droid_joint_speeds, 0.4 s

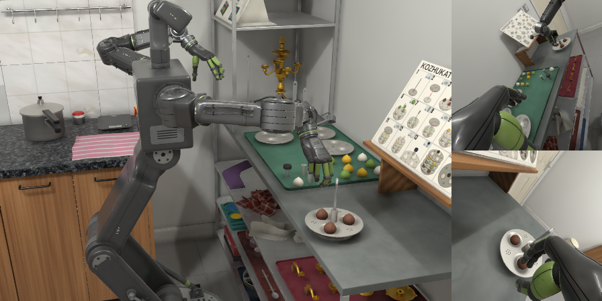R joints 97 43 -109 104 67 -106 141, 473 -294 119, 0 -3 -100, 16 -99 3, 25, tips 15 27 125, 23 67 126, 7 68 125, -10 40 66, -21 39 59. L joints 78 129 -55 134 140 -64 -36, 231 345 313, 12 -11 -99, -72 67 -16, 96, tips 15 12 123, 21 -106 124, 4 -106 125, -13 -107 122, -28 -104 102. Torso joints 457. Base. Camera -121 -1633 800, 20 91 -37, 98 -22 -1

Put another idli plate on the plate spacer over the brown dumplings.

[0.08, -0.14, 0.02, 0.18, -0.14, 0.14, -0.34, 0.73, 0.000, 0.000, 0.000, 0.000, 0.000, 0.000, 0.000, 0.000, 0.000, 0.000, 0.000, 0.000, 0.000, 0.000, 0.000, 0.00, 0.00, -0.01, 0.01, 0.00, 0.01, -0.01, 0.00, 0.000, 0.000, 0.000, 0.000, 0.000, 0.000, 0.000, 0.000, 0.000, 0.000, 0.000, 0.000, 0.000, 0.000, 0.000, 0.003, 0.000, 0.000, 0.000]
